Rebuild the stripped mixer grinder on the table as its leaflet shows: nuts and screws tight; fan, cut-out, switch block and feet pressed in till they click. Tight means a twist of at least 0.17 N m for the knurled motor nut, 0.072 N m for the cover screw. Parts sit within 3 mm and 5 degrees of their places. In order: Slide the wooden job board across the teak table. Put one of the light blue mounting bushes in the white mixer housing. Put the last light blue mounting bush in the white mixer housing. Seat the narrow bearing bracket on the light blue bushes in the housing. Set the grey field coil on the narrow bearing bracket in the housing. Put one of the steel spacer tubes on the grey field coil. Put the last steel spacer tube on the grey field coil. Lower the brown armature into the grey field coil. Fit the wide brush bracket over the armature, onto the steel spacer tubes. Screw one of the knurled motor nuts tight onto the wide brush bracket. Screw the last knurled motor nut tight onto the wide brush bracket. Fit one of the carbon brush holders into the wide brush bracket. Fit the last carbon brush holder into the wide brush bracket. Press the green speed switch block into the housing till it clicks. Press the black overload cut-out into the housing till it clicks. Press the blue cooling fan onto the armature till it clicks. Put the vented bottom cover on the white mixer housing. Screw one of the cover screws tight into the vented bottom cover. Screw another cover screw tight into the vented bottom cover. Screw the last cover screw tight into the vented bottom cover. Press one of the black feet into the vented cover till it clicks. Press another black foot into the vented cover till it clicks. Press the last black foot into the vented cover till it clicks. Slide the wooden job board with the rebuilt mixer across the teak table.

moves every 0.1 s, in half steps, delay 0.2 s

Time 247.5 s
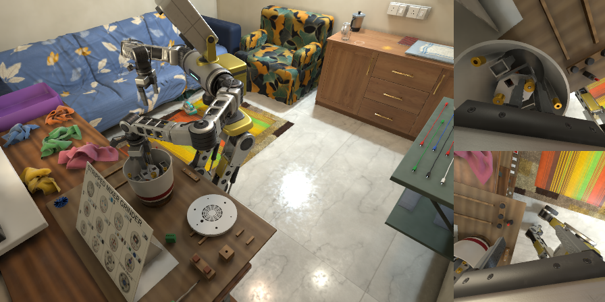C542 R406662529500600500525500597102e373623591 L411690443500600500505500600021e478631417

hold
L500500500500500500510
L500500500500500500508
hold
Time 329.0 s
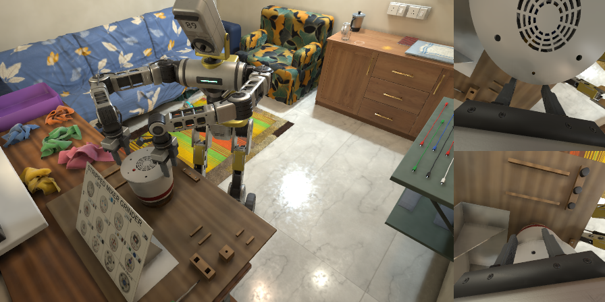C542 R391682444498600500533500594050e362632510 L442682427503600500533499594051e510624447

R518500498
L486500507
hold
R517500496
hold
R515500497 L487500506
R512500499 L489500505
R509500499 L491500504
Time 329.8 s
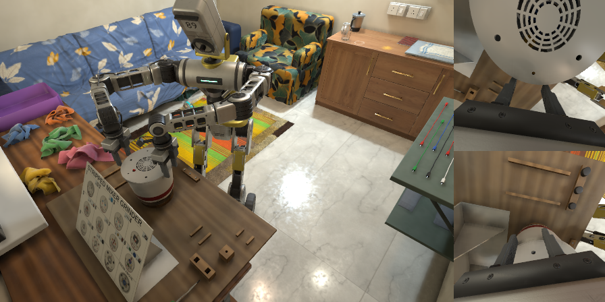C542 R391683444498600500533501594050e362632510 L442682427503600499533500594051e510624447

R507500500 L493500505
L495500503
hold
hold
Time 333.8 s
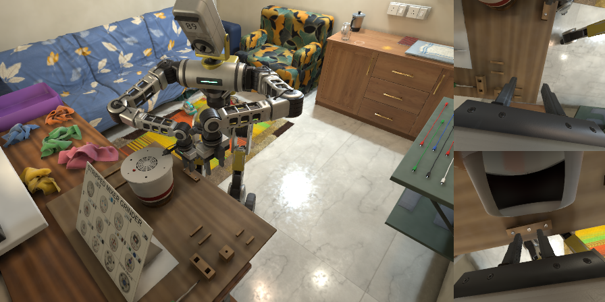C542 R452717462500600500428500569031e384649485 L486673418500600500575500566050e553621445

hold
R500510500
R500520500499500498500
R500526500
R500522500
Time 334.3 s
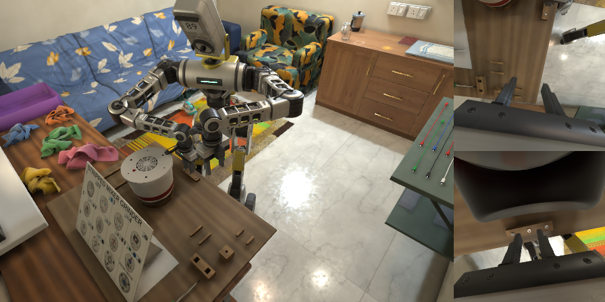C542 R452718462500600500428500569031e384650485 L486673418500600500575500566050e553621445

R500518500
R500512500
hold
hold
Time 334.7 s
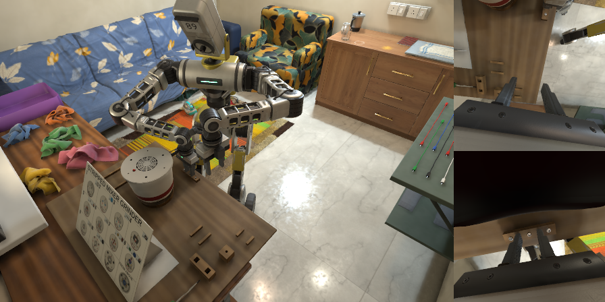C542 R452724462500600500428500569031e385653486 L486673418500600500575500566050e553621445

hold
R502500499498502501469
hold
hold
hold
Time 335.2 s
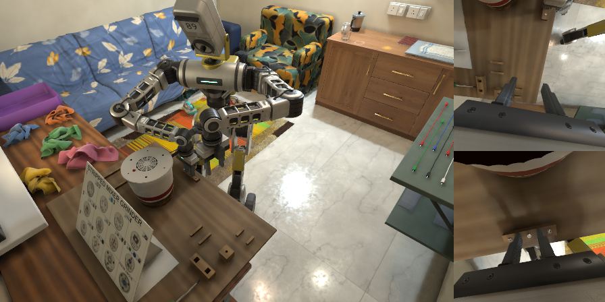C542 R452724462500600500428500570026e385653485 L486673418500600500575500566050e553621445

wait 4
R500502500
hold
hold
R502484499
R502464499501498502500
R498446494501490502500
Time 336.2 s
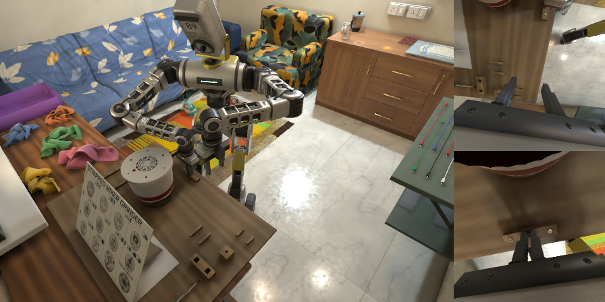C542 R452724462500600499428500570008e385653485 L486673418500600500575500566050e553621445

R494434487500482500500e492454496
R489416481500474500500
R488402479500470500500
R490394478502468499500
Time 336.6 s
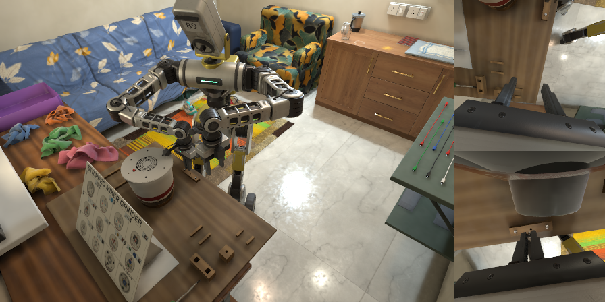C542 R451711460500600499422500563008e384647484 L486672418500600500575500566050e553621444

R489394476500466500500
R486396473501462502500
R483400468501458502500
R478416454500450500500
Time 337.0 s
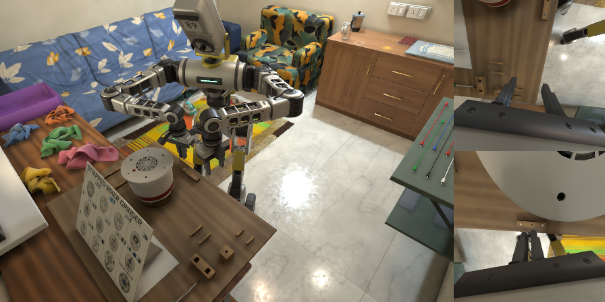C542 R448686455500600499408500538008e382632484 L486673418500600500575500566050e553621444

R471436440500442500500
R463466428501436502500
R461488422500434500500
R464502430500442500500
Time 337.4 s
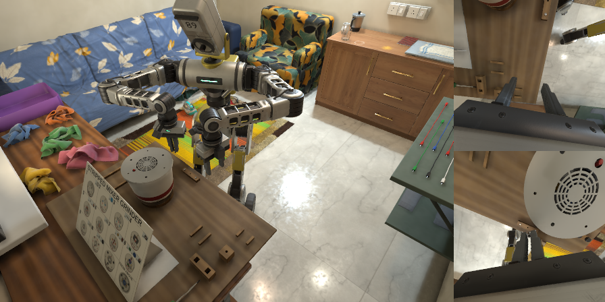C542 R443672445500600500400500504008e383626484 L486673418500600500575500566050e553621444

R472504444498452501500
R481510462498466501500
R489514476498480501500
R494512487498490501500
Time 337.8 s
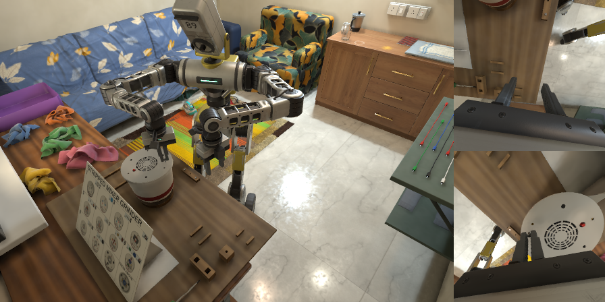C542 R436672431500600500406500465008e385626482 L486673418500600500575500566050e553621444

hold
hold
hold
R501502502
R501506502
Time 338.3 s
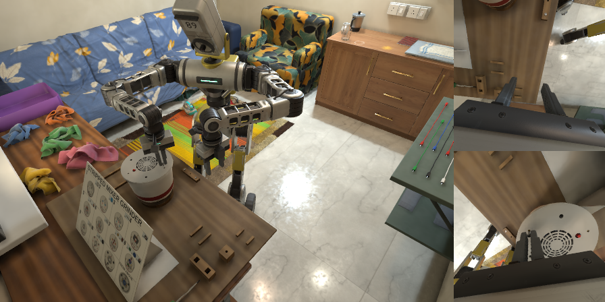C542 R435674429500600499409500459008e386627482 L486673418500600500575500566050e553621444

R499508503501500497500
R498510501
R500510500
R500510500
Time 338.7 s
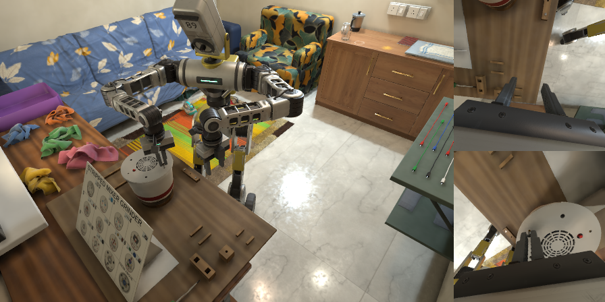C542 R435675429501600500409501459008e386628482 L486673418500600500575500566050e553621444

R500510500
R500510500
R502510499
R502510499
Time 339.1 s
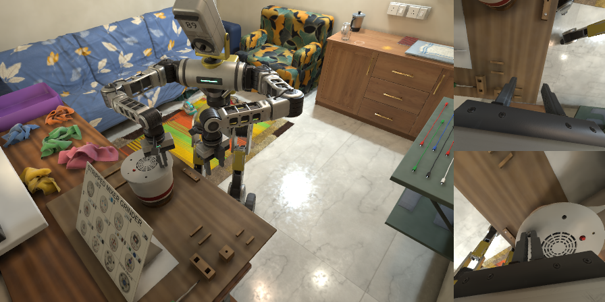C542 R435678429501600500409501459008e386630482 L486673418500600500575500566050e553621444

R500508500
hold
hold
R502502499500534500500
R502502499500568500500
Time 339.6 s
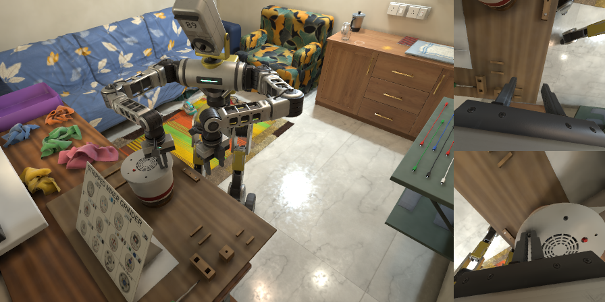C542 R435679429501600500409501459008e386630482 L486673418500600500575500566050e553621444

R502502499500592500500
R502502499500606500500
R502502499500614500500e502494499
R502502499500614500500
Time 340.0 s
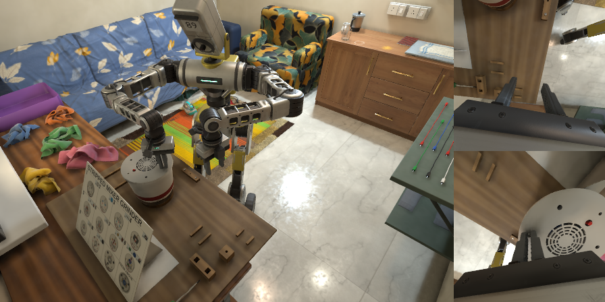C542 R435679429501600499400501500008e386630482 L486673418500600500575500566050e553621444

R502502499500614500500
R502502499500614500500
R502502499498614501500
R502502499498614501500
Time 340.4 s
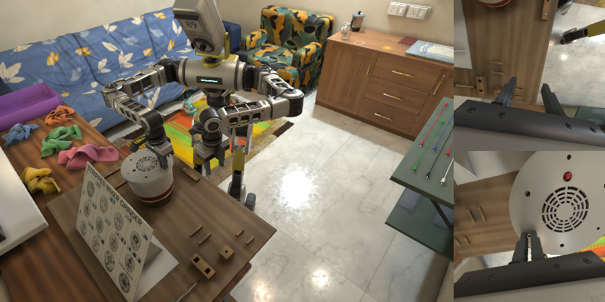C542 R436679429500600499433500574008e386629482 L486673418500600500575500566050e553620444

R502502499499614498500
R502504499499614498500
R502504499500614500500e503494498
R502504499500614500500
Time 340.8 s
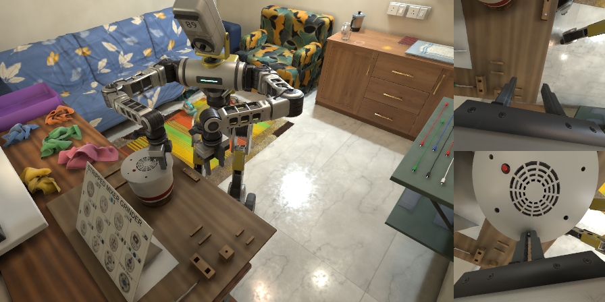C542 R436679429499600499510501599008e386629481 L486673418500600500575500566050e553620444

R502504499500614500500
R500504500500614500500
R500504500498614501500
R500504500498614501500
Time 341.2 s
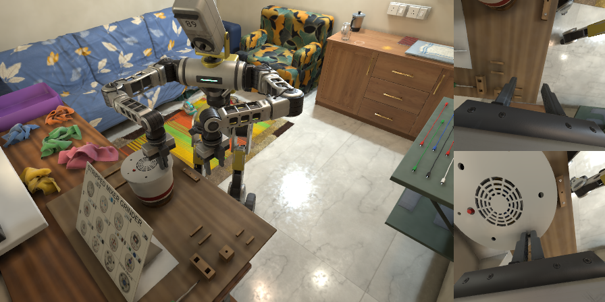C542 R436679429499600500581501558008e387628481 L486673418500600500575500566050e553620444

R500504500500614500500
R500504500500614500500e502496499
R500504500500614500500
R500504500500614500500
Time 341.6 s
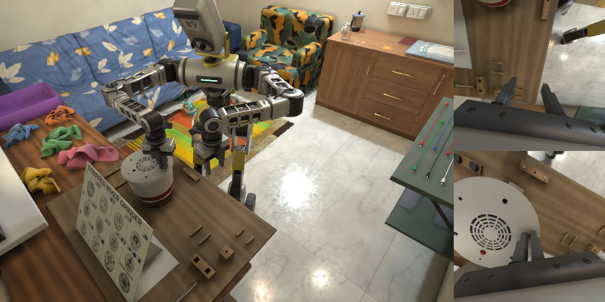C542 R435679429499600501598501479008e387628481 L486673418500600500575500566050e553620444

R500504500500614500500
R500504500500614500500
R500504500500614500500
R500504500500610500500e496492505
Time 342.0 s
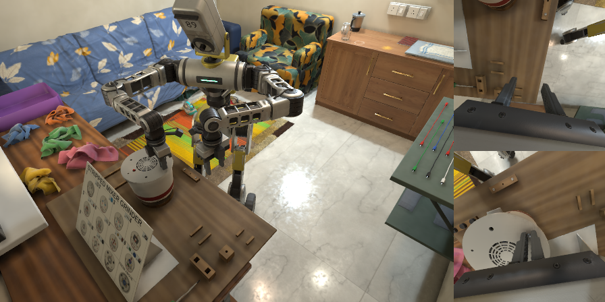C542 R435679429500600501549501413008e387627481 L486673418500600500575500566050e553620444

R500504500500592500500
R500504500500570500500
R500504500500540500500
hold
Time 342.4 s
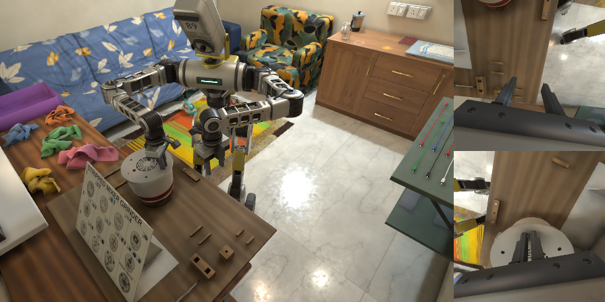C542 R435679429501600501474501403008e386626482 L486673418500600500575500566050e553621445

hold
hold
R500500500500500500500
hold
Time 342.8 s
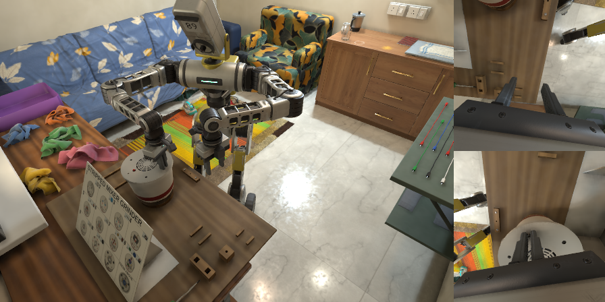C542 R435679429501600501457501410008e386626482 L486673418500600500575500566050e553621445

hold
hold
R500500500500500500510
R500500500500500500505
hold
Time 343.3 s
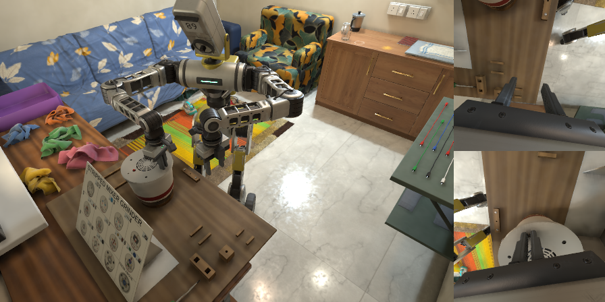C542 R435679429501600501457501410008e386626482 L486673418500600500575500566050e553621445

hold
R500500500500486500500
R502502499500456500500
R502502499500426500500
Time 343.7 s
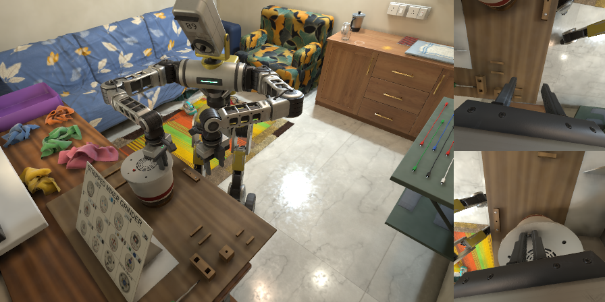C542 R435679429501600501457501410013e386626482 L486673418500600500575500566050e553621445

R500502500500402500500
R500500500500390500500
R501500502500386500500
R500500500500384500500
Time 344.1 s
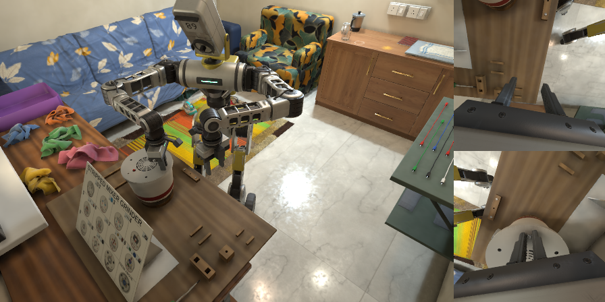C542 R435679429500600501515501401013e387627482 L486673418500600500575500566050e553621445

R500500500500384500500
R500500500500384500500
R500500500502384499500
R500500500502384499500
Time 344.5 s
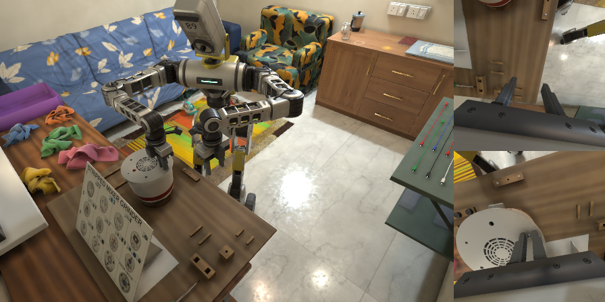C542 R436679429499600501578501438013e387628481 L486673418500600500575500566050e553621445

R500500500500384500500
R500500500500384500500
R500500500500386500500
R499500498500386500500
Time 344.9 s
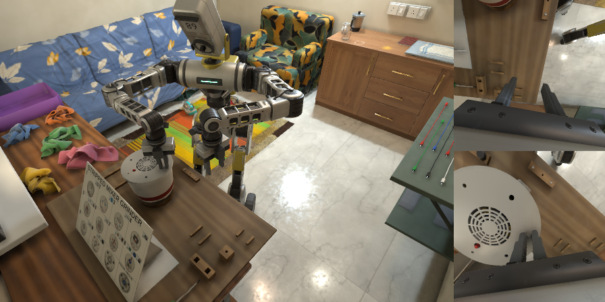C542 R436679429499600501598501518013e387629481 L486673418500600500575500566050e553621445

R499500498500384500500
R500500500500384500500
R500500500500384500500
R500500500502384499500
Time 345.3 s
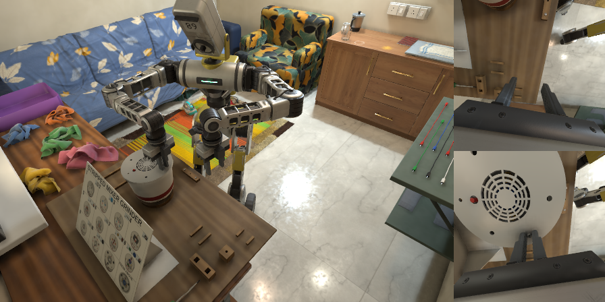C542 R435679429499600500551501586013e386629481 L486673418500600500575500566050e553621445

R502500499502384499500e500496500
R502500499500384500500
R500500500500384500500
R500500500500386500500
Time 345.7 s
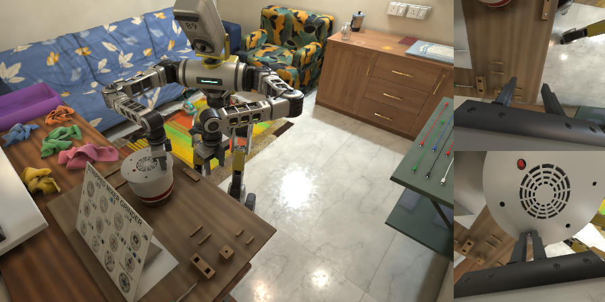C542 R436679429500600499469501595013e386630482 L486673418500600500575500566050e553621444

R500500500500386500500
R501500502500384500500
R501500502500384500500
R500500500500392500500
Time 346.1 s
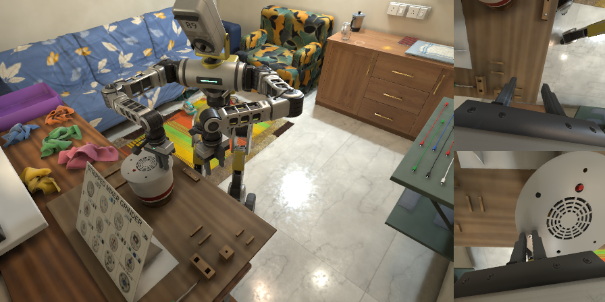C542 R436679429501600499408501540013e386630482 L486673418500600500575500566050e553621444

R500500500500412500500
R500500500501438502487
R500500500501470502500
R502500499500490500500
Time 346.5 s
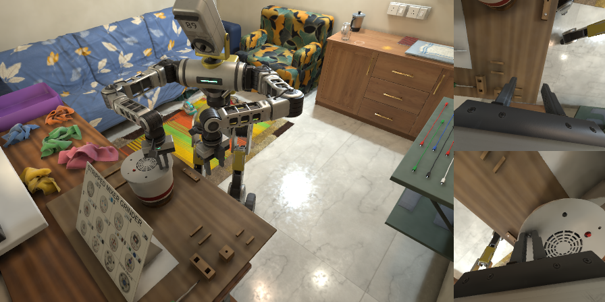C542 R436679429501600499406501465013e386630482 L486673418500600500575500566050e553621444

hold
R500500500500514500500
R500500500500544500500
R500500500500574500500
